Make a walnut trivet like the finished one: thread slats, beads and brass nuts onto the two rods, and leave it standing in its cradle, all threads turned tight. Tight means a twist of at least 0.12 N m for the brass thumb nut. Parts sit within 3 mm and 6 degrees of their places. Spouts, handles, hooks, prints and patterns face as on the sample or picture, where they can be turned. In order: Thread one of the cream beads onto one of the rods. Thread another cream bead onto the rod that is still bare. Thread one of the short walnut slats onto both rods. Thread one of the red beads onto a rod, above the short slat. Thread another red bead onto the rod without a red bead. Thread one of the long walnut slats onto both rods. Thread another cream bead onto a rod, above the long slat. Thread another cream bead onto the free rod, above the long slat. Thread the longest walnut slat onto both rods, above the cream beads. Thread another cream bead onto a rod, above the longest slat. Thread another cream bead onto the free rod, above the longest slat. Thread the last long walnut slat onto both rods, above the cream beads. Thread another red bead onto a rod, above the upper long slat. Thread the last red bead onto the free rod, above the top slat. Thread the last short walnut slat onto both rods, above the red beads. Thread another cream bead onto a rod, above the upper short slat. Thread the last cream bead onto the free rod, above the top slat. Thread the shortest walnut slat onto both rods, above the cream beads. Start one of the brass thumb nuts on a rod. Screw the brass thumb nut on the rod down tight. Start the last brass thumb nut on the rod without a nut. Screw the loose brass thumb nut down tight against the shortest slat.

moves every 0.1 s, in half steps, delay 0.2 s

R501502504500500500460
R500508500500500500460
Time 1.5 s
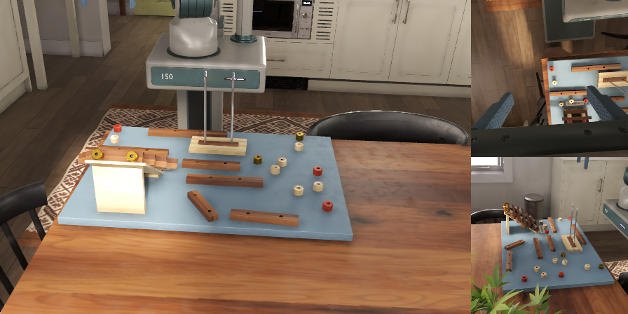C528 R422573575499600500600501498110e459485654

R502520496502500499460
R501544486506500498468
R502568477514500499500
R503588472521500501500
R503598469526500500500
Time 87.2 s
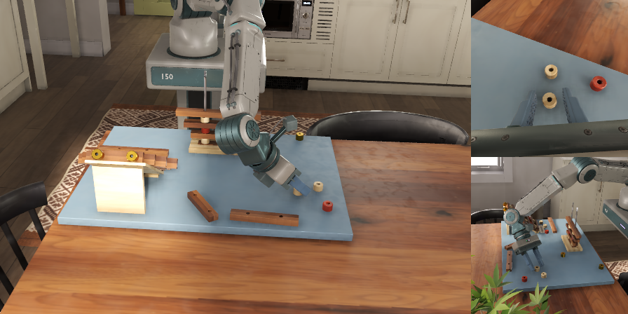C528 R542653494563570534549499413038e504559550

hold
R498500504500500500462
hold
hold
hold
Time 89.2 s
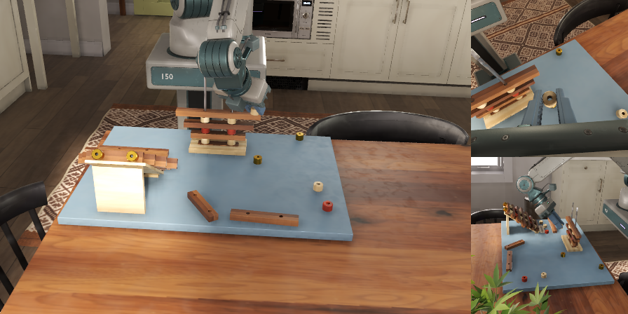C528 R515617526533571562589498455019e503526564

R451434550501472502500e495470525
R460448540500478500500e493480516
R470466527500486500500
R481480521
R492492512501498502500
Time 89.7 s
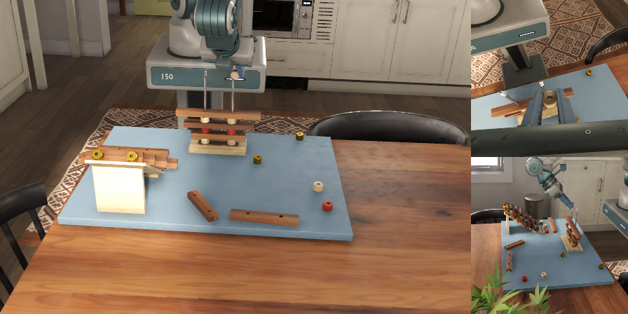C528 R503601538517571568597498477019e501512575

hold
R500502503
hold
hold
R503502513
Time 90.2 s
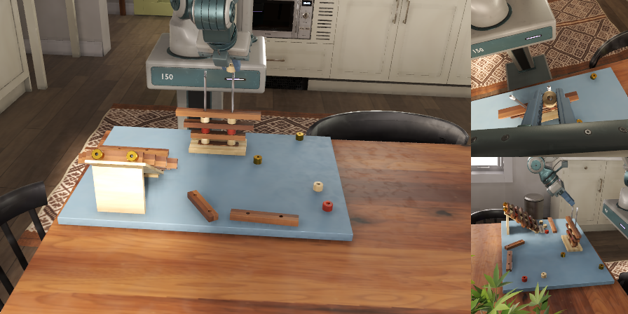C528 R501599539516571569598499479019e500510578

R506502526
R508502535
R507504533
R503510523
R501514514
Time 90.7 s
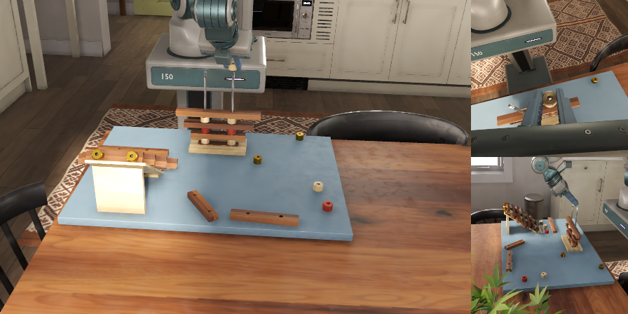C528 R502599544516571569598499479019e500508580

R501516504
R500516503
R500520503
R500528503
R500546503
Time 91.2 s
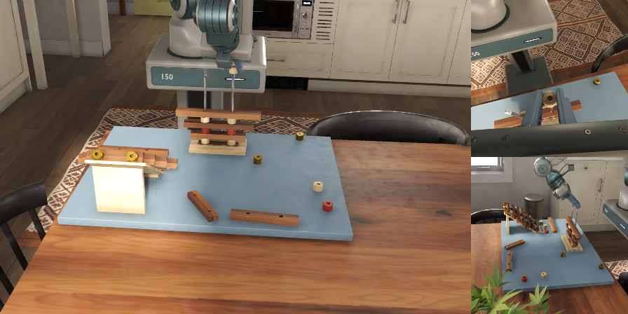C528 R502603546516571569598499479019e501508581

R500562503
R500576503e518556449
R500580503500500500500e519562448
R501572502
R498556501
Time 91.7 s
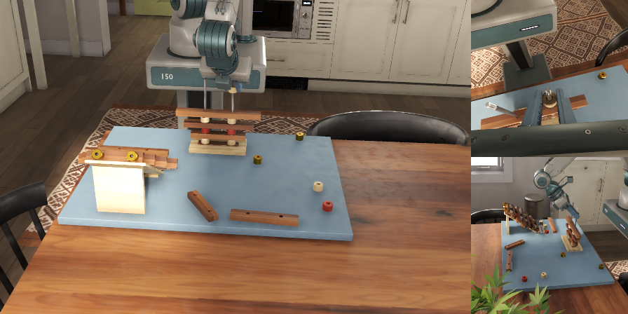C528 R502617546516571569598499479019e503514575

R498538501
R500524503
R501512502
R500504503
R500502503
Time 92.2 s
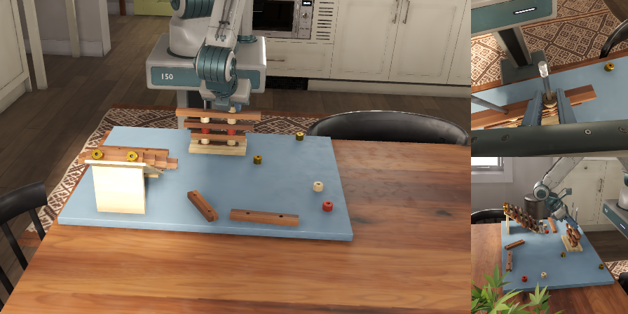C528 R502628546516570569598499479019e505521569

hold
hold
R500502503500500500519
hold
hold
hold
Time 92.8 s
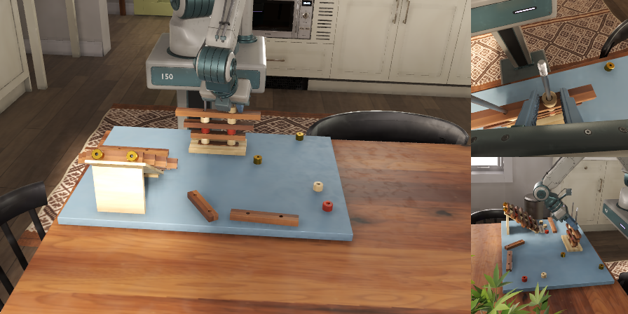C528 R502628546516570569598499479038e505522569

R497496497
R497488487
R496484467500504500500
R497484446500510500500
R507502427500520500500
R527528419500530500500
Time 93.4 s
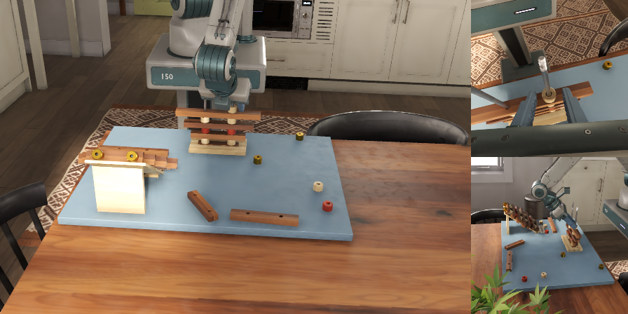C528 R502626543516570569598499478038e504522568

R549548421500536500500
R570554427500540500500e499584452
R586548435499540498500e507578461
R596542440499540498500e509570470
R600536442499542498500e511564476
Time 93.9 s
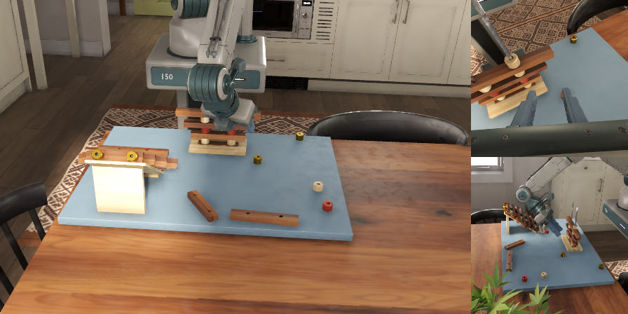C528 R510632523533570563589500454038e502535558

R604530444500542500500
R605524445498540501500
R603520446498538501500
R593518452499536498500
R578516462499532498500
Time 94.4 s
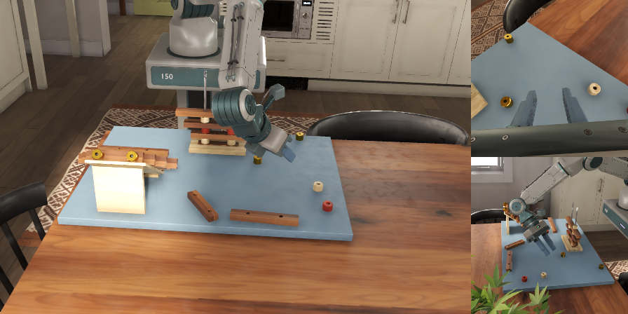C528 R535641508552570549568500427038e506546554

R557514474499524498500
R536512484498514501500
R518510493500508500500
R507504499
hold
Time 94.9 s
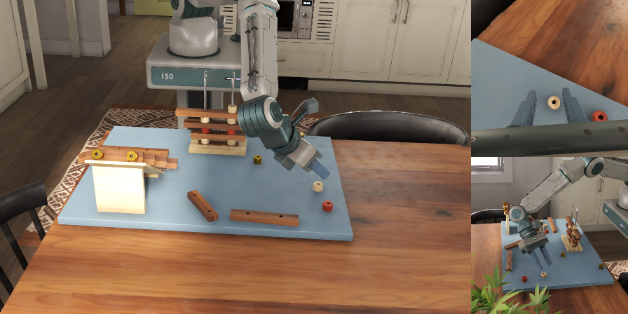C528 R553645499562570535550500413038e509552554

hold
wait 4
R499510506
R499522506497500500500
R500534503
R500538503
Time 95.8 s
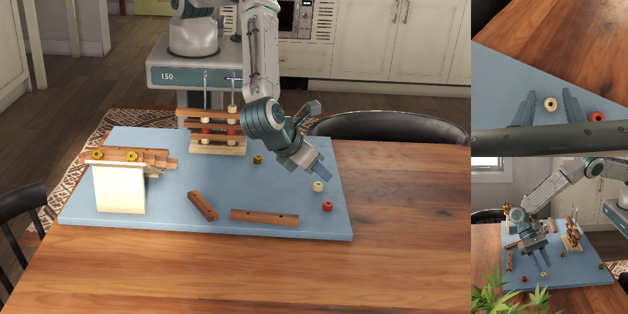C528 R554645499562570534549500413038e509552554

R500534503
R500522503
R500510503
hold
hold
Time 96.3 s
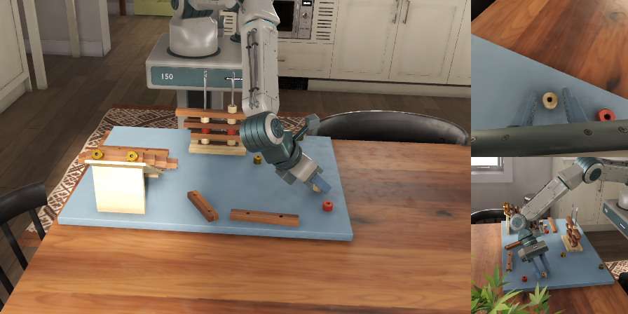C528 R554653499563570534549499413038e509558552

R498500504500500500462
hold
hold
hold
R495494504
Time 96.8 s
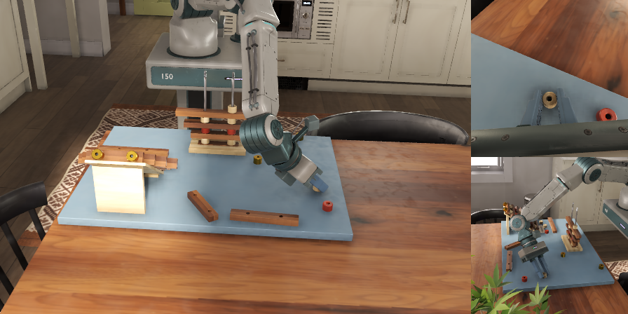C528 R554654499563570534549499413020e509558552

R488484507e497508497
R473470517
R452456529
R432444540
R420438547
R417440550
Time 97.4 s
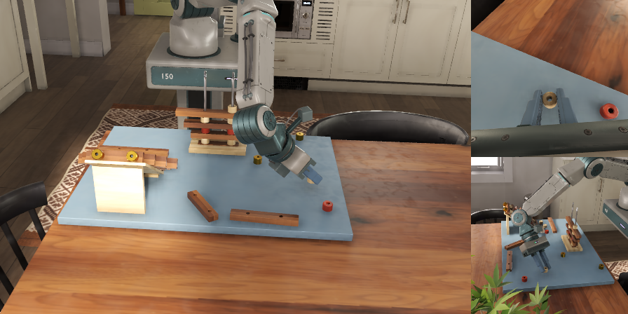C528 R549648502563570534548499412020e509551554

R415440551e471444518
R415440554501500502500e472448520
R418438554e470450520
R418440554e465450521
R417440553500500500500e462454520
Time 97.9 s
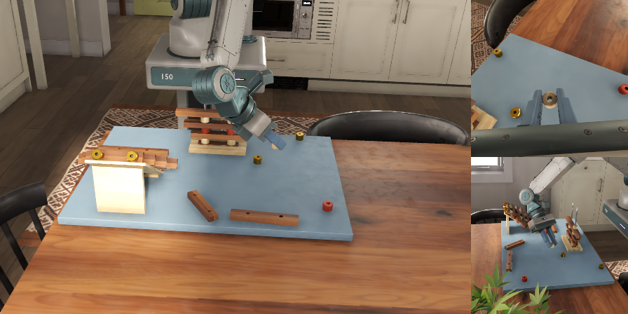C528 R528633513563571533548499412020e502530561

R418438554e464456522
R417436553e462460523
R417438550e462464523
R416438548e461468522
R416440548502500499500e462472520
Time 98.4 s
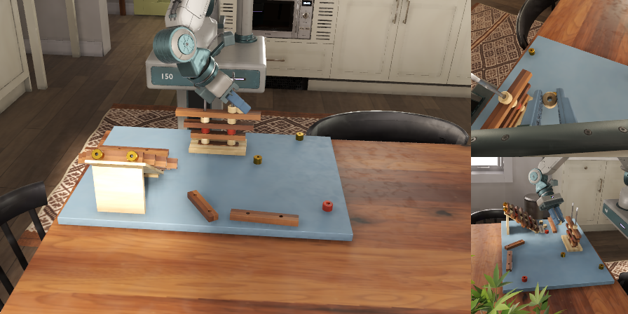C528 R507617526563571532547498412020e493514570

R416444548
R427454547
R440464544501500502500
R460478540
R477490532
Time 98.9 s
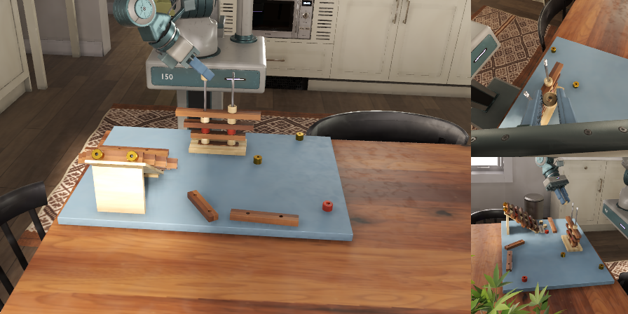C528 R486602537563570533547499412020e483503580

R491498520
R499500511
R501500504
hold
hold
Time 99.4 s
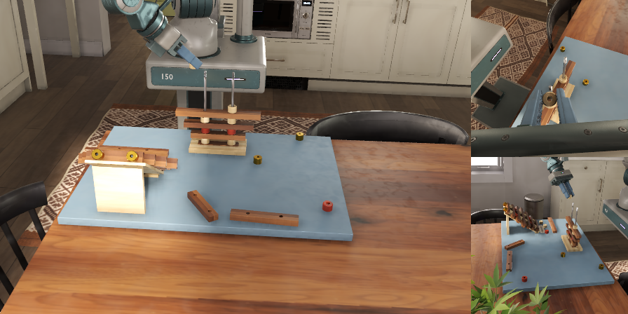C528 R480599543563571533547499412020e480500584

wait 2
R511502507
R521504514
R531504519
R530504517
R520508512
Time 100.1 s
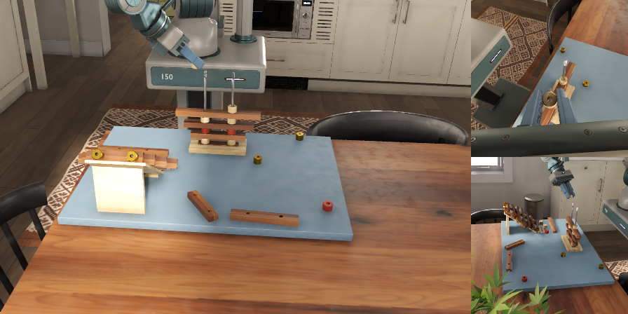C528 R482599544563571533547499412020e481499585

R509512508
R503514503
R500516503
R500522503
R500528503
